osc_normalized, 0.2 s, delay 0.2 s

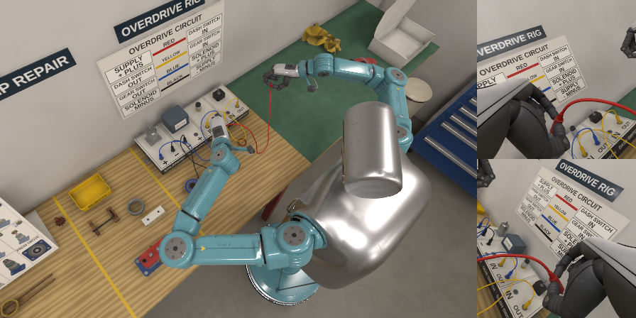R 541 -193 270, 27 28 -92, 82 43 37, 1, tips 18 35 106, 20 57 108, 7 45 62. L 511 87 273, 35 -46 -82, -85 21 -49, 2, tips 17 -34 106, 18 -58 108, 7 -45 63. Base. Camera 75 499 1141, 30 -37 -88, -68 -73 8

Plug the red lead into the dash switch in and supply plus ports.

[0.140, 0.090, -0.094, 0.124, 0.006, -0.184, 1.00, 0.000, 0.000, 0.000, 0.000, 0.000, 0.000, 0.000, 0.000, 0.000, 0.052, 0.027, -0.060, -0.116, 0.018, 0.126, 1.00, 0.000, 0.000, 0.000, 0.000, 0.000, 0.000, 0.000, 0.000, 0.000, 0.000, 0.000, 0.000]
